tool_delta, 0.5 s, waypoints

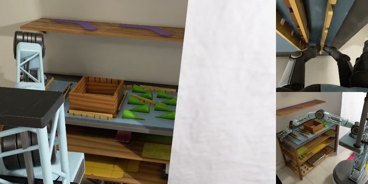R -613 740 1664, -1 81 59, -99 -8 9, 1, tips 0 -14 175, 30 123 159, 0 10 178, -30 123 159. Base. Camera 781, 2 43 90, 100 -4 0

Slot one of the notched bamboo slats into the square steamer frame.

R488501483500500500499t500512495i500485511m500481491r500485511
